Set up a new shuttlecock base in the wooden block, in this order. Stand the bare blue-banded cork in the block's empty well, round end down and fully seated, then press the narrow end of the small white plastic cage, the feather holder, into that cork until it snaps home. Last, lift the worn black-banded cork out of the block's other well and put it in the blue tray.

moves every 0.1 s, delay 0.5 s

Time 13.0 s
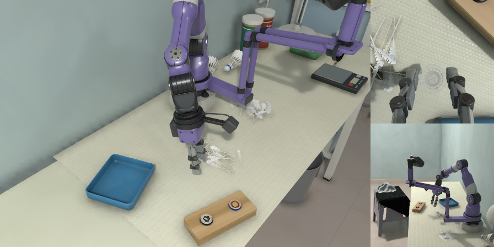C538 R510632383524597490470498405035

R507507491498501493500
R503510497
R501507500
R500503500
hold
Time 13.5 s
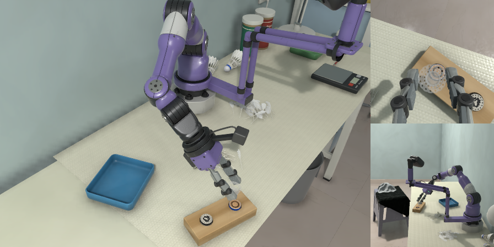C538 R525629364559578480468500405034

hold
hold
R500501500500499502500
R500502500500499503500
hold
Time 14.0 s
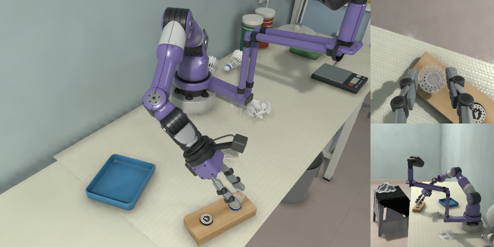C538 R527633363562576478467500406034

hold
hold
R500500500501501501500
hold
hold
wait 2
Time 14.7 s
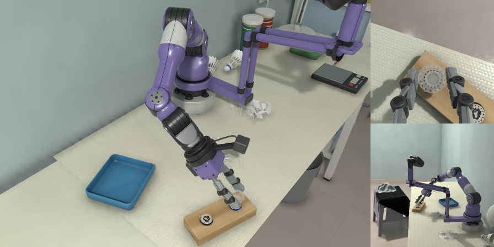C538 R527633363560577479468499405034

R500500500500501501500
R500500500500502501500
hold
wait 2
R500501500
R500502500
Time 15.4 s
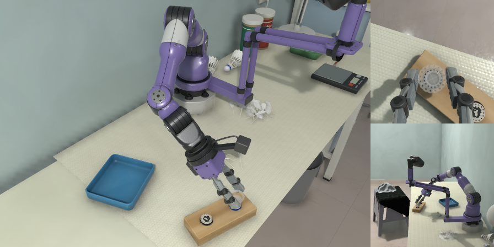C538 R527633363558578478466499406034

hold
R500501500
R500501500
R500501500
R500501500
R500501500
R500501500
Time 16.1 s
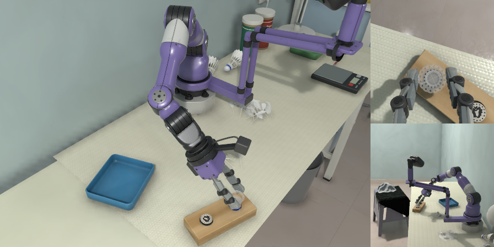C538 R527634363558578478465499406034

hold
hold
R500501499
R500501499500500500512
R500501500
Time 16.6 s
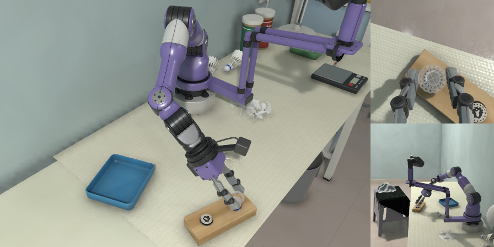C538 R527634363558578478465499406034

hold
hold
hold
hold
R500498500
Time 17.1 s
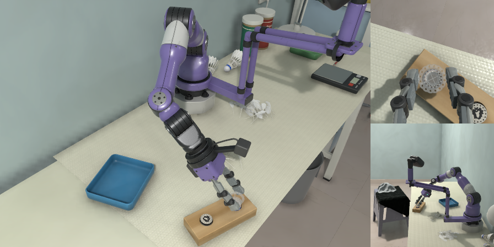C538 R527635362558578478465500406034

R501490500
R501484500501500501472
R501488500504500509500
R501495499507500518500
R500499499509500524500
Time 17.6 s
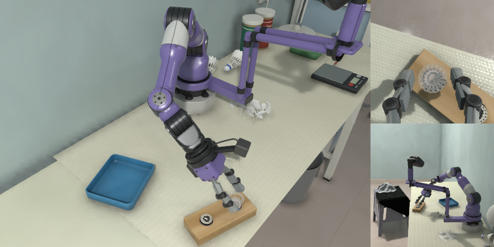C538 R527635362558578478465500406046

R500499500509500527500
R500499500509500526500
R500499499508500523500
R501499500506500517500
R502499501504500511500
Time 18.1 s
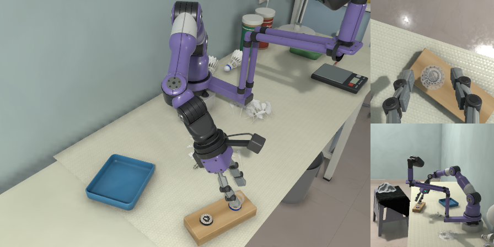C538 R527630362542589485465500406042

R501500500502500506500
hold
hold
hold
R500504499
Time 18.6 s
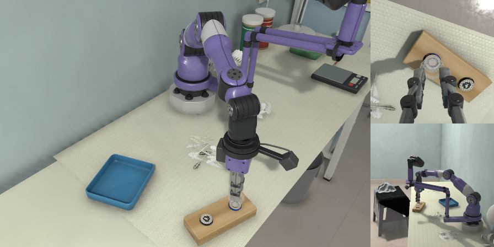C538 R527629362503600499465500406018

R500508499
R500509500
R500507500
R500506500
R500506500
R499508500
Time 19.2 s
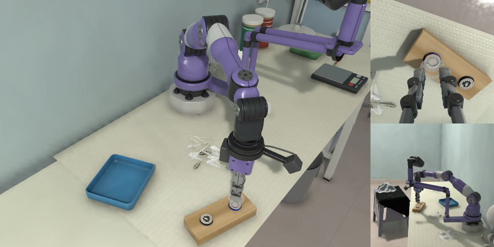C538 R527630362500600500465500406018

R499510500
hold
hold
R500501501
R499494500500501500522
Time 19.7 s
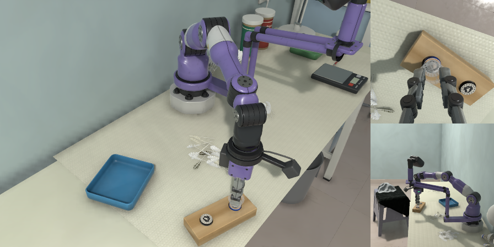C538 R527632362500600500465500406018

R496490498499504500500
R491490495499509499500
R482495490498516498500
R475499487497523497500
R473501486497526497500
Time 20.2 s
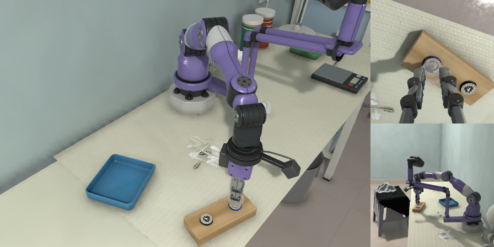C538 R527632362500600500465500406018

R475501486498524497500
R481501489498518497500
R488501493499512498500
R494500497
hold
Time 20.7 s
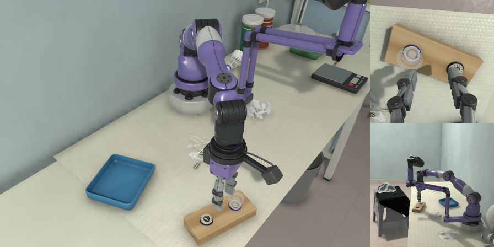C538 R518629357503600496440499420041

hold
hold
R501505499500506500500
R501511498500512500500
R501513498499512500500
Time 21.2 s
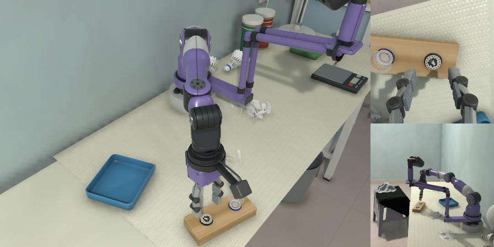C538 R511630354506600493422500437040

R501513498499509500500
R501512498500505500500
R501512499
hold
R500502500
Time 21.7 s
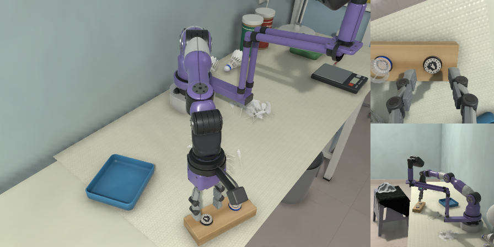C538 R511633353505600493416500446040

hold
R500500500500500500482
hold
hold
hold
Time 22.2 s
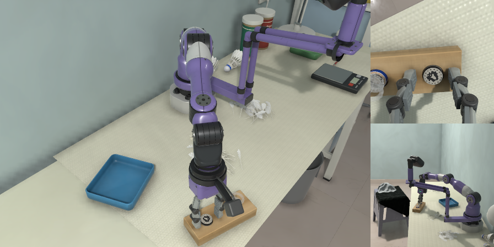C538 R511638352504600492412500452040

hold
hold
R500500500500500500495
hold
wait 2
R500489500
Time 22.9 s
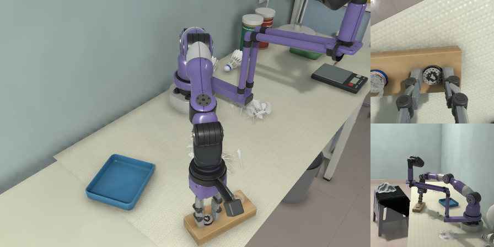C538 R511638352504600492412500452025

R498479501
R490479506
R480484512
R468492520
R457499527
R452501530
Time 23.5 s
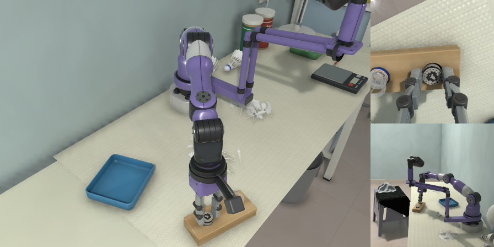C538 R511635352504600492412500452024

R450501531
R450502531
R452502531
R456501528
R462501524
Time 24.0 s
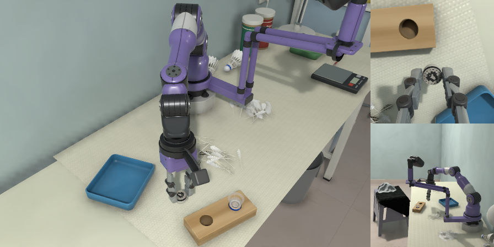C538 R495629363505600492412500452024

R473501516
R484501509
R492500504
hold
R500500500
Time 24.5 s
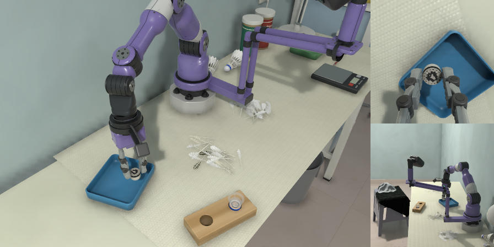C538 R469630379505600492412500452024

hold
R500502500
R500508499
R500514499
R500515500
R500513500
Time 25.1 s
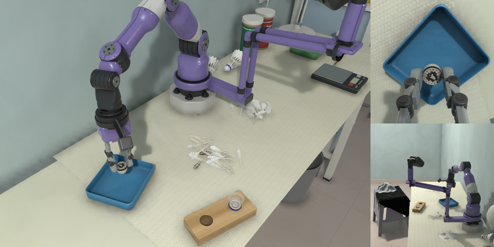C538 R463630383504600492412500452024

R500511500
R500509499500500500513
hold
R500501500
hold
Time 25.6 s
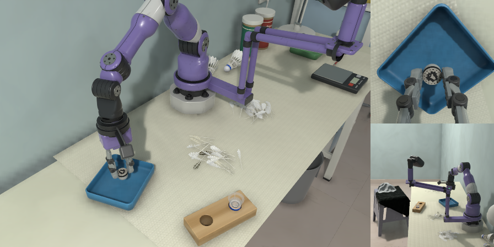C538 R463636383504600492412500452024

hold
hold
hold
hold
hold
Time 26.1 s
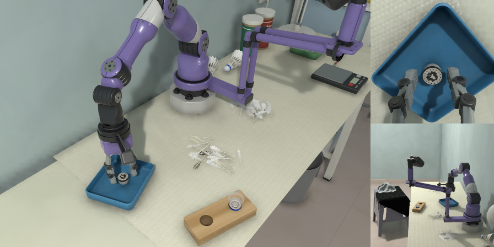C538 R463639382504600492412500452038

R500490500
R500480500500500500540
R500472500500500500540
R500467500500500500540
R500463500500500500540
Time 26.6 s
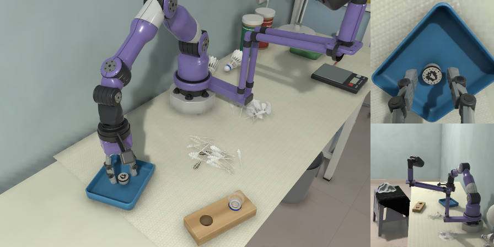C538 R463639382504600492412500452038

R500464500500500500527
R500472500
R500482500
R500491500
hold
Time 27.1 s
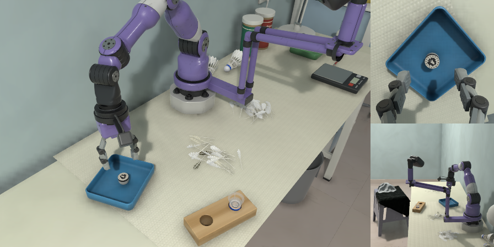C538 R463625382504600492412500452066

hold
hold
hold
hold
hold
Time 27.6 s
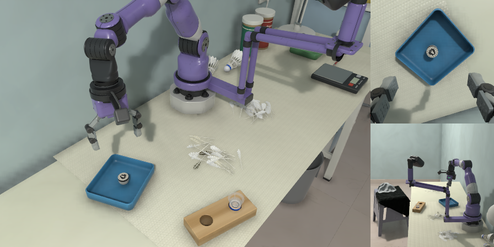C538 R463614383504600492412500452082

hold
hold
hold
hold
hold
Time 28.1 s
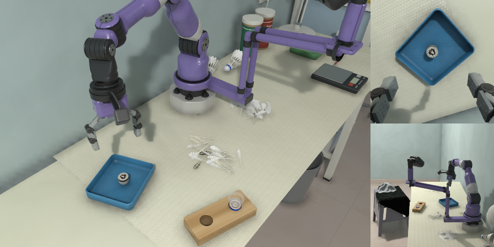C538 R463614382504600492412500452082

hold
hold
hold
hold
hold
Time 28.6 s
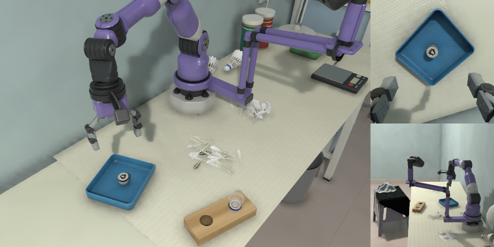C538 R463614382504600492412500452082

done
